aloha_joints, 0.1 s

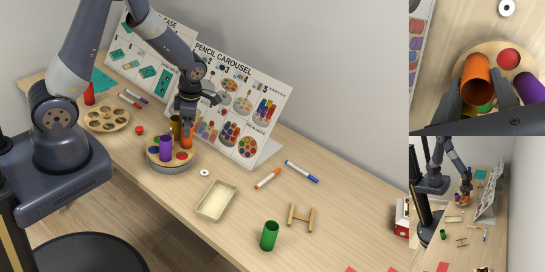R joints 22 34 104 0 43 28, 413 -142 118, -1 0 -100, -77 -64 1, 38. Torso joints 538. Base. Camera -305 -831 907, 59 50 -63, 69 -72 7
[0.382, 0.596, 1.809, -0.001, 0.749, 0.494, 0.34, 0.538, 0.000, 0.000, 0.000]

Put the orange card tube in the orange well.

[0.384, 0.598, 1.813, -0.001, 0.744, 0.493, 0.32, 0.538, 0.000, 0.000, 0.000]
